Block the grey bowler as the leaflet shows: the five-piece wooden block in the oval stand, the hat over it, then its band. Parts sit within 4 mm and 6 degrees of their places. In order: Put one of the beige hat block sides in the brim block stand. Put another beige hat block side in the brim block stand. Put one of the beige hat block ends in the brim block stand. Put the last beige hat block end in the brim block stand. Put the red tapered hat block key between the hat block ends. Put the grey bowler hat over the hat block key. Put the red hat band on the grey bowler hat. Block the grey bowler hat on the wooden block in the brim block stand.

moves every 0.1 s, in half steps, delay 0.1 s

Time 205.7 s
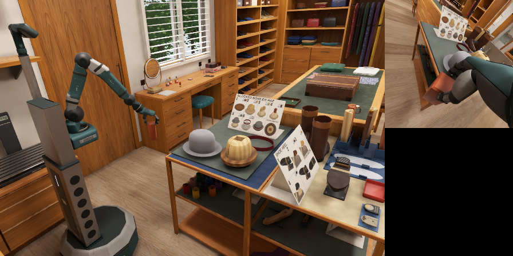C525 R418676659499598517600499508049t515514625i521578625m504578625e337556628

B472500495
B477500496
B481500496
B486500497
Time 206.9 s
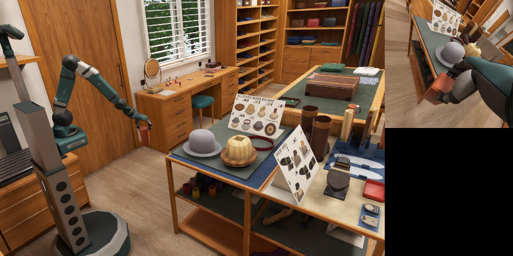C525 R410676640500598517600499502049t515514625i521578625m504578625e327556613

B503500466
R501498499 B504500460
B504500455
B505500451
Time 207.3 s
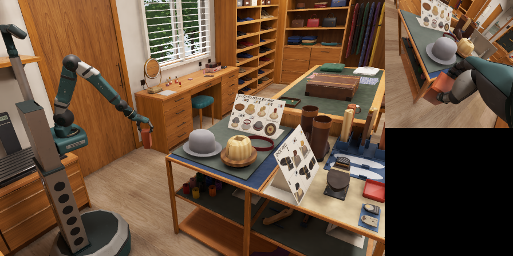C525 R415676629502599517600499492049t515514625i521578625m504578625e330556610

B505500446
B505500441
B506500437
B507500434
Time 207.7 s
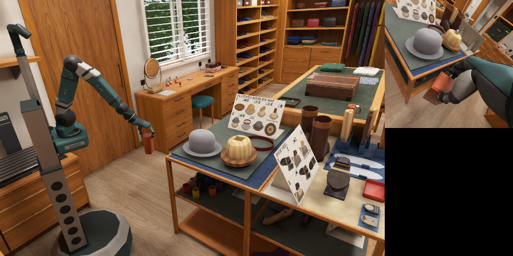C525 R420676609504599517597499477049t515514625i521578625m504578625e334556604

R499500499 B507500430
B507500426
R500498497 B507500423
R501498499 B507499420
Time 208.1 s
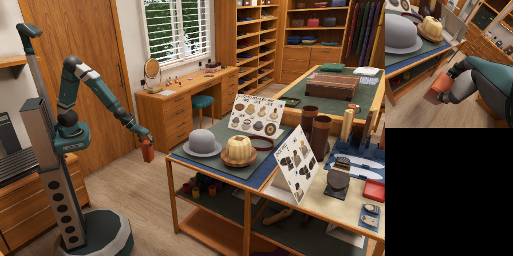C525 R422676583508599515590499457049t515514625i521578625m504578625e337556596

B508499418
Rt503538489i498477495m502487497 B508499416
B508499415
B508499414
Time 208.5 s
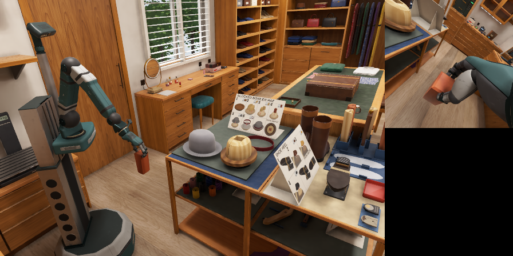C525 R418676553511599513577500437049t515514624i521578625m504578625e338556586

B509499413
B509499413
B508499412
B508499412
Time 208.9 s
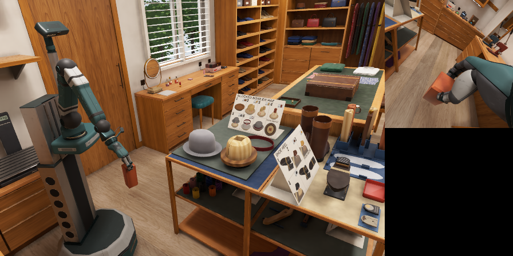C525 R406676523514599510559500419049t515514624i520578625m505579625e337556575

B508499414
B508499416
B508499417
B508499418
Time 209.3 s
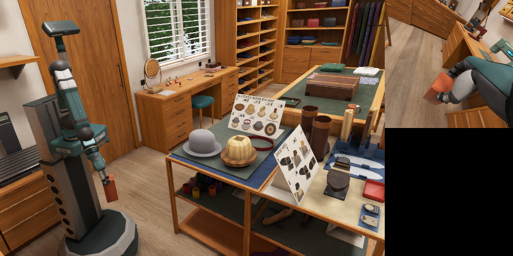C525 R386676497516599506536500407049t515514624i520578625m505579625e333556565

B508499421
B507499424
B507499426
B506499429
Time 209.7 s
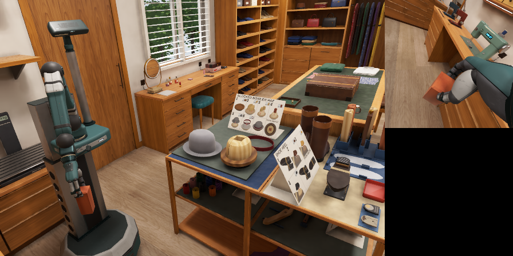C525 R363676478517599502513500401049t515514624i520578625m505579625e328556557

B506499433
B506499437
B506499442
B505499447
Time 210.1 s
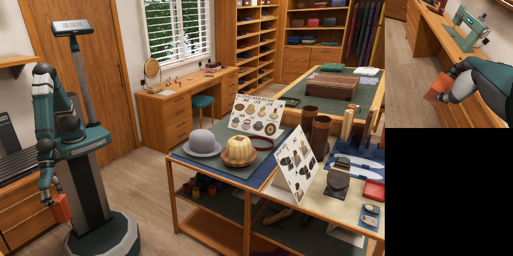C525 R340676467517599498492499400049t515514624i520578625m505579625e321556551

B504500451
B504500455
R501498501 B504500460
B503500466
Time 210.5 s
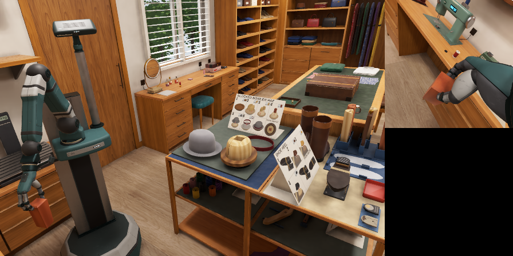C525 R322676462517599496478499403049t515514624i520578625m505579625e316556548

B502500471
B502500476
B502500482
B501500488
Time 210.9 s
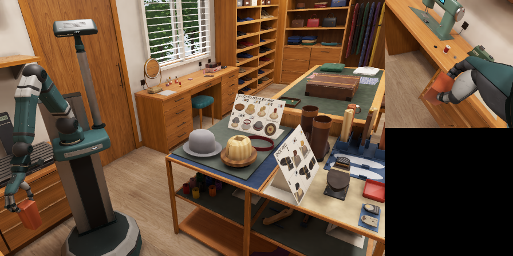C525 R311676460516598494469499405049t515514624i520578625m505579625e312556547

R501498501
hold
hold
hold
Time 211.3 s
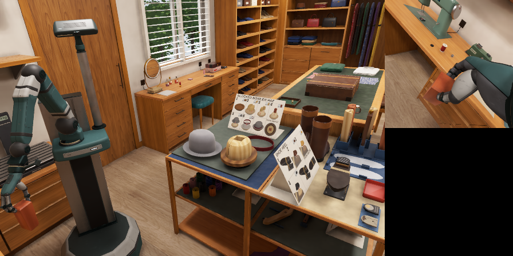C525 R308676460516598494467499406049t515514624i520578625m505579625e312556546

hold
B503500502
B508500505
B513500509
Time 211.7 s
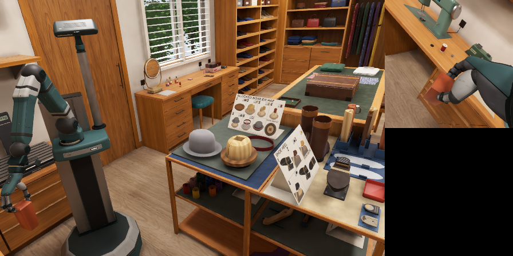C525 R308676460516598494467499406049t515514624i520578625m505579625e312556546

B518500514
B523500518
B528501521
Ri500476495m499486497 B533501524
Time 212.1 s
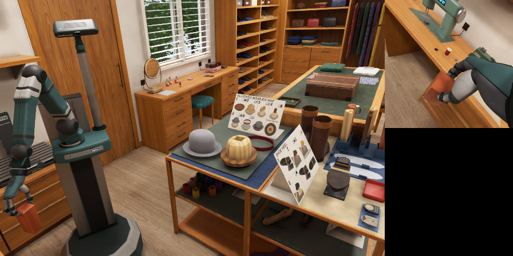C525 R316676453516598494470499405049t515514624i520578625m505579625e317556540

B537501526
B542501528
B546501532
R503500500 B550502535
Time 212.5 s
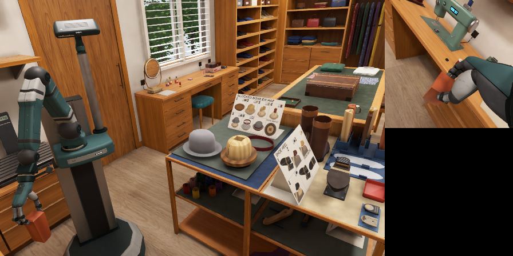C525 R334676441517598496478499403049t515515624i520579625m503579626e328556527

B554502538
B558502539
R501498499 B561502540
B564503544
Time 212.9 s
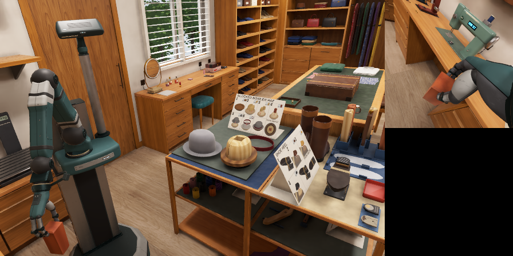C525 R362676424517598498489500401049t515515624i520579625m503579626e346556509

B566503546
B568503546
B571503547
B573504549
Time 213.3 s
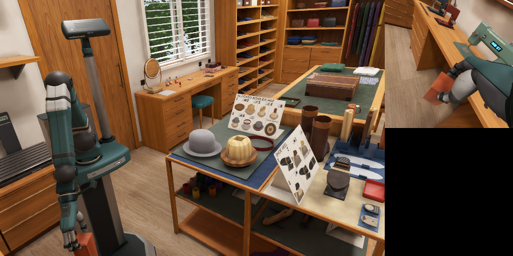C525 R398676409517598500502499400049t515515624i520579625m503579626e371556491

B574504550
B575504550
B576504550
B576504551
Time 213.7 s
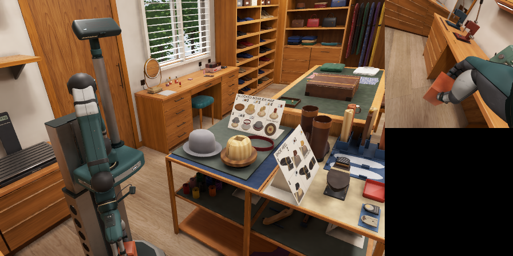C525 R441676397517598503517500402049t515515624i520579625m503579626e402556474

B576504551
B576504550
B575504550
Rt501537489m501486496 B574504549
